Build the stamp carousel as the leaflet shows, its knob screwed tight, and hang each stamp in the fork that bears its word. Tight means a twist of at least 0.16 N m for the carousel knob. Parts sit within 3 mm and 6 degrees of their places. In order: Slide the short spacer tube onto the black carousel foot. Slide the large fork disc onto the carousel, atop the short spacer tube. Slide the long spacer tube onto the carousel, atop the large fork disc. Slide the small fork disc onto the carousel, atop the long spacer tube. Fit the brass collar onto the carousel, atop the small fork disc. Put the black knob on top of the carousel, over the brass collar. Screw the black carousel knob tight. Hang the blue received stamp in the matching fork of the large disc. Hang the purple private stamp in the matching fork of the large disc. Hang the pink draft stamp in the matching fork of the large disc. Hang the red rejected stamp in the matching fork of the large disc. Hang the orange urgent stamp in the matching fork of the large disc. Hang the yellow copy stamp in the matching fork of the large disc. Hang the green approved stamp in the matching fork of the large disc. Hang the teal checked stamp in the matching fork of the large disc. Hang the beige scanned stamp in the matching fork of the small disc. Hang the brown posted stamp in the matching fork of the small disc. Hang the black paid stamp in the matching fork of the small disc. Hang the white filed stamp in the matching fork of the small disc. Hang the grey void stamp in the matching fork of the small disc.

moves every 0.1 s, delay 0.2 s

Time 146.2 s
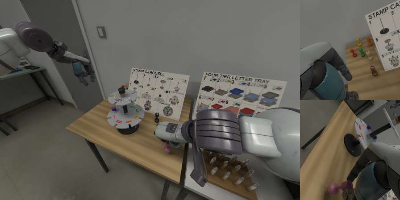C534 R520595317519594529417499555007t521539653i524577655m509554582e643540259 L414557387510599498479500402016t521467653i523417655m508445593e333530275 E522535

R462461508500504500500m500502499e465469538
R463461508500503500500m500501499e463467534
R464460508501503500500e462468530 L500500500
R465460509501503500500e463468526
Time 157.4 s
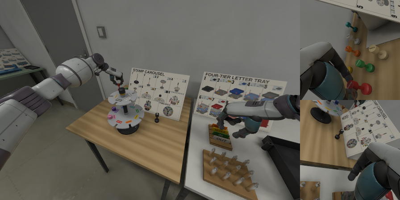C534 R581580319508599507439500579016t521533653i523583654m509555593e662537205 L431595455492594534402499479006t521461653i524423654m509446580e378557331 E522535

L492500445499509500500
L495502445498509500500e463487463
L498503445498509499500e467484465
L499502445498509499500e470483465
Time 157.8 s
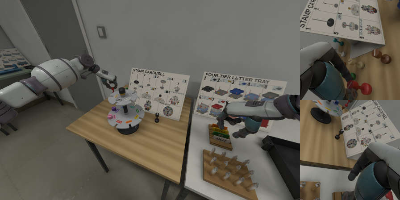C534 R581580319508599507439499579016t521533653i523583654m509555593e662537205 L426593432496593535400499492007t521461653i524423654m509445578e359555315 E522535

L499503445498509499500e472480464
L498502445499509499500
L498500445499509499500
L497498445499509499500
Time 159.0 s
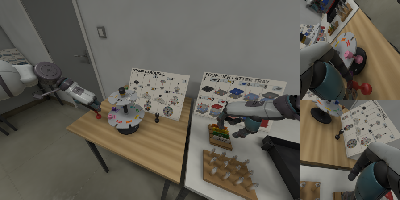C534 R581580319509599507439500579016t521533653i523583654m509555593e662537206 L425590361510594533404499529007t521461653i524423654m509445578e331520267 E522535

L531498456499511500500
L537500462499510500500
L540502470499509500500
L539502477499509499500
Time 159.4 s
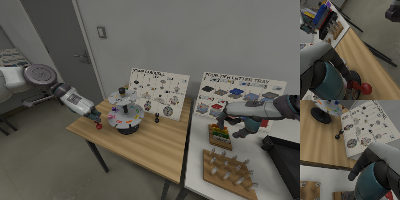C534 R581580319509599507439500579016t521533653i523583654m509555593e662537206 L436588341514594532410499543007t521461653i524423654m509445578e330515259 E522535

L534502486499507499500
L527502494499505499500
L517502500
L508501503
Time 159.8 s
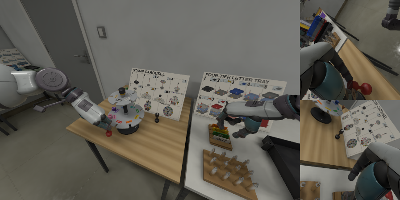C534 R581580319509599507439500579016t521533653i523583654m509555593e662537206 L452589332518594529415499553007t521461653i524423654m509445578e331520267 E522535

L503500502500501500500
hold
hold
hold
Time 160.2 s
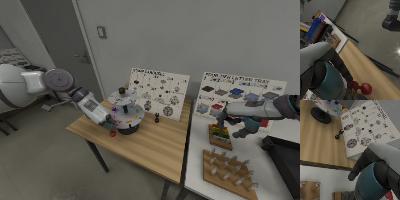C534 R581580319509599507439500579016t521533653i523583654m509555593e662537206 L455589333519594529416500555007t521461653i524423654m509445578e333525273 E522535

L502500503
L504501507499500499500
L505501509
L505501510
L505501511
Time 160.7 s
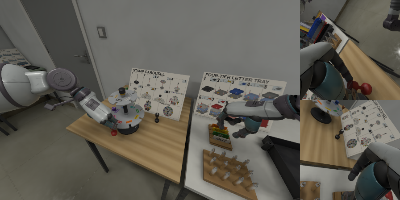C534 R581580319509599507439500579016t521533653i523583654m509555593e662537206 L456590335520594528416501555007t521461653i524423654m509445578e333526275 E522535

L505501510
L505501509
L503501507
L501501504
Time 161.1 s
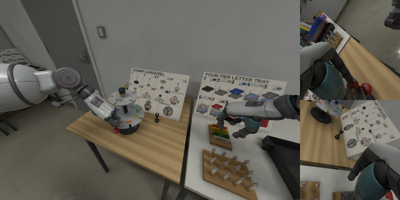C534 R581580319509599507439500579016t521533653i523583654m509555593e662537206 L459590339520594528417501555007t521461653i524423654m509445578e335530280 E522535

L501502501t503482494i503518494
Lt501494498i501506498
Lt500501500i500499500
hold
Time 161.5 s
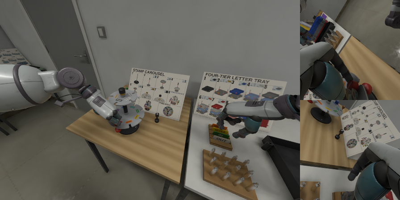C534 R581580319509599507439500579016t521533653i523583654m509555593e662537206 L459591341520594528416501555007t521461653i524423654m509445578e336532282 E522535

hold
Lt500501500i500499500
Lt500503500i499498500
Li499497500
Li500498500m500500502
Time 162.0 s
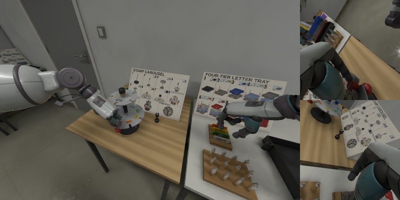C534 R581580319509599507439500579016t521533653i523583654m509555593e662537206 L459591341520594528416501555011t521463653i523420655m509445578e336532282 E522535

Lt501502500m500501507
Li500499500m500500507
Lm500500506
hold
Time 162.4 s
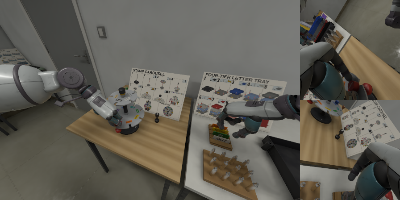C534 R581580319509599507439500579016t521533653i523583654m509555593e662537206 L459591341520594528416501555014t521466653i523418655m509445583e336532282 E522535

Li500499500m500500503
Lm500500503
Lt500503500i500497500
L499496499i499498500m500500503
L496491498500500499500m500500503
L486486499501501498500
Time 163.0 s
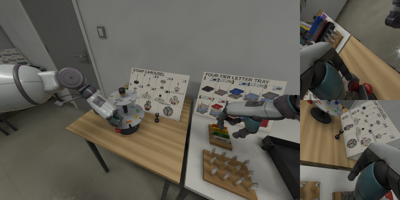C534 R581580319509599507439500579016t521533653i523583654m509555593e662537206 L459591341520594528416501555017t522467653i523416655m509445589e336532282 E522535

L475483502502502497500m500500502
L462486508504502496500e489476464
L454492516506503494500
L454495527507503493500
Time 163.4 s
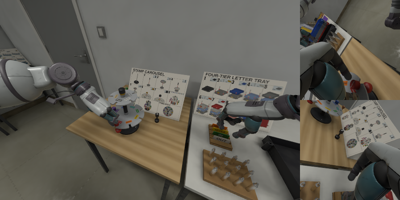C534 R581580319509599507439500579016t521533653i523583654m509555593e662537205 L453585341522593529417502556019t522470653i522414655m509445592e333526275 E522535

L460498536507503494500
L471501545506502495500
L482502551505501496500
L492503553504500497500
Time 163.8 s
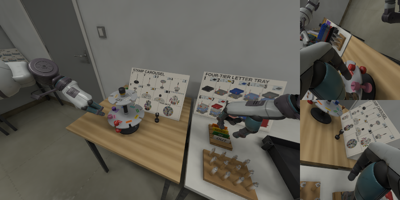C534 R581579319509599507439499579016t521533653i523583654m509555593e662537206 L435582352533587537420505560019t522470653i522414655m509446593e330520264 E522535

L499503554504499498500
L504504554504499498500
L507504554504499498500
L509505554504499499500
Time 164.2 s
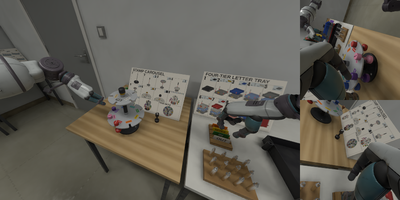C534 R581579319509599507439500579016t521533653i523583654m509555593e662536205 L430582374538582541421506561019t522470653i522414655m509445593e333529276 E522535

L510505555504498499500
L512506554503498499500e525526540
L512507553503499499500e528523540
L513507553504499499500
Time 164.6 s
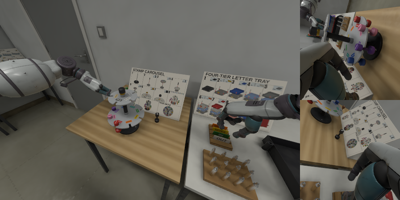C534 R581579319509599507439500579016t521533653i523583654m509555593e662536205 L433584398541579546421505561019t522470653i522414655m509445593e341542293 E522535

L513509553504499499500
L513509554504498498500
L514510553503498498500e539516537
L516510552504498499500e541511536
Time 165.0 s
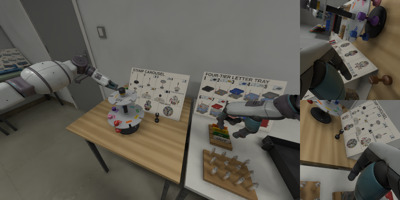C534 R581580319509599507439500579016t521533653i523583654m509555593e662537206 L438587421543576549421505561019t522470653i522414655m509445593e355552311 E522535

L519509551504498499500e545509536
L523510549504498499500e548507534
L529508547505497499500e548504531
L537505539506496499500e541503525
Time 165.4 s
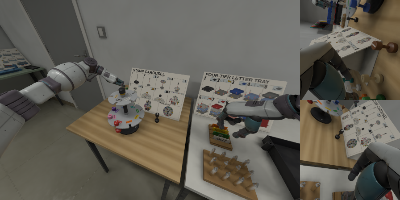C534 R581580319509599507439500579016t521533653i523583654m509555593e662537206 L444591444545572553421506561019t522470653i522414655m509445593e374558327 E522535

L542501530506496500500
L540498518505496501500
L536496509504496500500
L527497503503497500500
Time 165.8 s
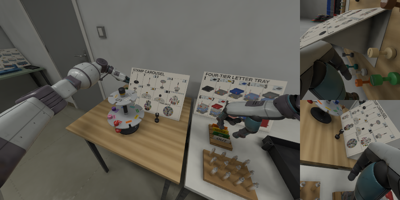C534 R581580319509599507439500579016t521533653i523583654m509555593e662537205 L458593461545567559419503558019t522470653i522414655m509445593e393559339 E522535

L518498500502498500500
L510498499
hold
L501500500
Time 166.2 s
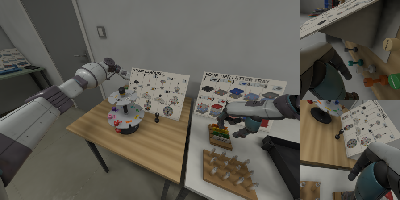C534 R581580319509599507439500579016t521533653i523583654m509555593e662537206 L470592464542565563417500555019t522470653i522414655m509445593e396561340 E522535

hold
L500502500
L500506500
L501512500
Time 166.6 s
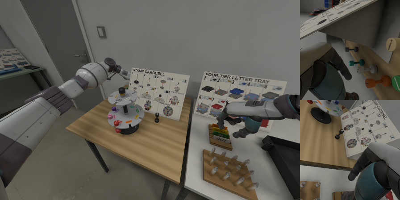C534 R581580319509599507439500579016t521533653i523583654m509555593e662537205 L471592464542564564416500555019t522470653i522414655m509445593e396561340 E522535

L503518500
L503521501e502506498
L504521502
L504518503i500501500
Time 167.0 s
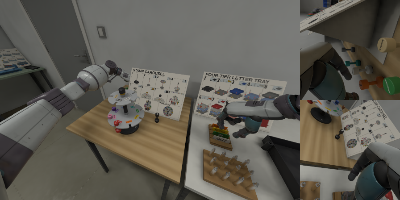C534 R581580319509599507439500579016t521533653i523583654m509555593e662537206 L471598463542564564417501555019t522470653i522414655m509445593e397563340 E522535

L503513503t500496500i501505500
L501507502t500493500i501508500
Lt500490500i501505500
L500501500i500505500
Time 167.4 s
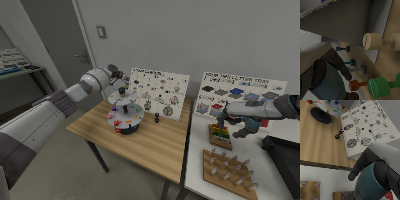C534 R581580319509599507439500579016t521533653i523583654m509555593e662537205 L473605465543564564417501555016t522468653i523417655m509445593e399566340 E522535

Lt500503500i500501500
Lt500495498i501511497m500500498
Lt501484495i503519494m500501496
Lt502475492i504524491
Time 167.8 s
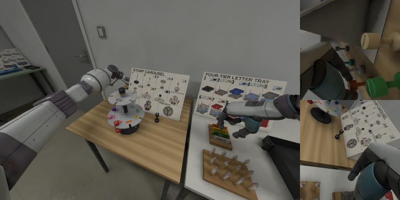C534 R581580319509599507439500579016t521533653i523583654m509555593e662537206 L473605465542564564416500555010t521464653i523421655m509445593e400566341 E522535

L499499500t503475492m500500496
L498494500t504474491i504523491m500500496
L495488500m500500496
L487480500500502500500m500500496
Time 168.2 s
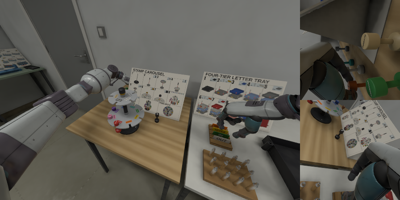C534 R581580319509599507439500579016t521533653i523583654m509555593e662537205 L473605465542564564416500555006t520462652i524425654m509446588e400566340 E522535

L478473500500504500500m500500496
L470466499500505500500e495478503
L466462497500506500500t505475492m500500496
L465459493500506500500
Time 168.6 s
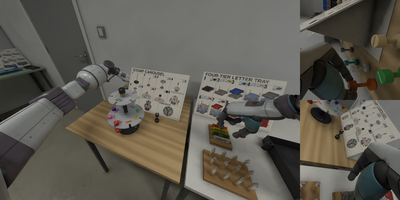C534 R581580319509599507439500579016t521533653i523583654m509555593e662537205 L466595465545564562419500558006t520462652i524424654m509446583e398562341 E522535

L468459488500507500500
L473459481500507501500m500498499
L480459475499506501500e476484490
L489460469499505500500e470487486
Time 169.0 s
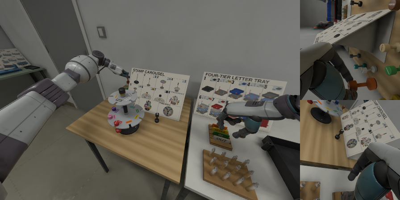C534 R581580319509599507439500579016t521533653i523583654m509555593e662537205 L451578461551564558425500566006t521462652i524425654m509446579e394553341 E522535

L497462463500505500500
L506466459500505500500
L512470457499504500500
L516474456499503499500
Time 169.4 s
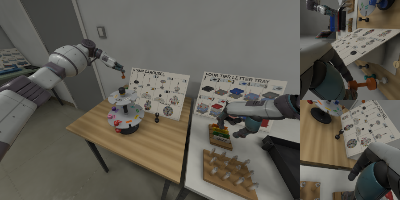C534 R581579319509599507439500579016t521533653i523583654m509555593e662537205 L448560446554564555429499571007t521462652i524424654m509444579e381548334 E522535

L518476455499503499500e474495480
L520478453e476493481
L522480453499503499500e479494482
L522483453
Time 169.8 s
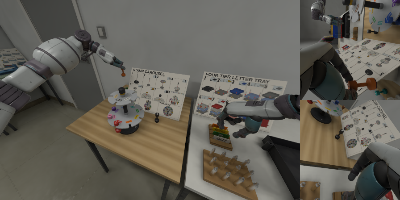C534 R581580319509599507439500579016t521533653i523583654m509555593e662537205 L454549427555564553432499573007t521462652i524424654m509444579e368547325 E522535

L523485452499502499500
L523487451499502499500
L522488451500503499500
L521491451
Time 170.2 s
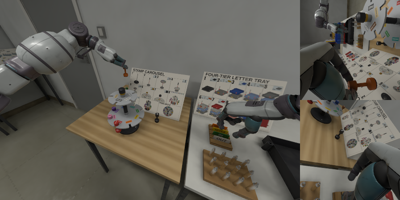C534 R581580319509599507439500579016t521533653i523583654m509555593e662537205 L464542406556564552433499574007t521462652i524424654m509444579e359544317 E522535

L521493450499503500500
L520495449e487492485
L519497449499503499500e486492483
L518499448t506475492i504523492e487494483
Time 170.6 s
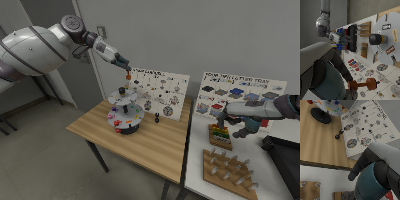C534 R581580319509599507439500579016t521533653i523583654m509555593e662537205 L473537385558565550435499576007t521462652i524424654m509444579e353543310 E522535

L517503447499503499500e487493482
L515507448499504499500e488495483
L514511449499504499500
L513516449500504500500
